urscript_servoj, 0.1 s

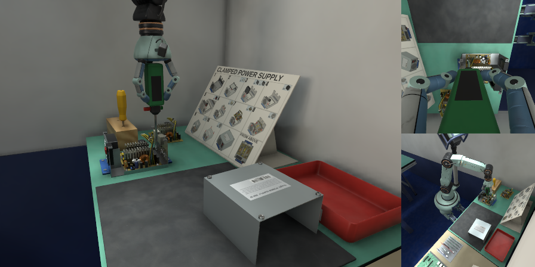R joints -23 3 95 -7 70 -126, 417 156 208, 1 -2 -100, -87 49 -2, 40, tips 0 -28 145, 26 16 146, -22 13 145. Torso joints 93. Base. Camera 247 -522 330, 39 87 -31, 91 -41 1
servoj([-0.4090, 0.0606, 1.6555, -0.1206, 1.2249, -2.1911])
rq_move(183)
set_thumb([0.000, -0.028, 0.145])
set_index([0.026, 0.016, 0.146])
set_middle([-0.022, 0.013, 0.145])
set_torso([0.093])
set_base([0.000, 0.000, 0.0000])

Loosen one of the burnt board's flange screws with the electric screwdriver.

servoj([-0.4378, 0.0508, 1.5872, -0.1231, 1.3087, -2.0866])
rq_move(209)
set_thumb([0.001, 0.001, 0.131])
set_index([-0.010, -0.007, 0.123])
set_middle([0.011, -0.006, 0.123])
set_base([0.000, 0.000, 0.0003])
